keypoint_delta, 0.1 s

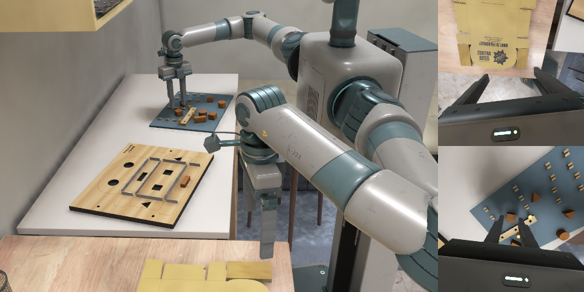R -187 697 1567, 0 100 0, 83 0 56, 41. L 62 554 634, 0 100 0, -16 0 99, 128. Base. Camera 761, -1 50 87, 100 3 0

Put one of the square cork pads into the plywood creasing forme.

R500502500500500501500500501 L500500500 B500500500
